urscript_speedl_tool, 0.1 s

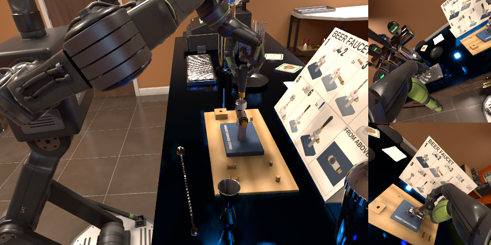R 128 239 617, 0 100 0, 100 0 4, 16, tips 15 32 124, 24 62 125, 6 65 125, -10 40 59, -21 40 53. L -152 156 1000, 0 100 0, -99 0 -14, 96, tips 15 12 123, 21 -106 124, 4 -106 125, -13 -107 122, -28 -104 102. Base. Camera 1406, -4 53 85, 100 8 0

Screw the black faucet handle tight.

speedl(in_tool([-0.002, 0.004, -0.002, 0.00, 0.01, 1.08]), a=5) # right
rq_move(252) # right
set_thumb([0.000, 0.000, 0.000]) # right
set_index([0.000, 0.000, 0.000]) # right
set_middle([0.000, 0.000, 0.000]) # right
set_ring([0.001, 0.010, -0.015]) # right
set_little([0.000, 0.000, 0.000]) # right
speedl(in_tool([0.000, 0.000, 0.000, 0.00, 0.00, 0.00]), a=5) # left
rq_move(0) # left
set_thumb([0.000, 0.000, 0.000]) # left
set_index([0.000, 0.000, 0.000]) # left
set_middle([0.000, 0.000, 0.000]) # left
set_ring([0.000, 0.000, 0.000]) # left
set_little([0.000, 0.000, 0.000]) # left
set_base([0.000, 0.000, 0.00])
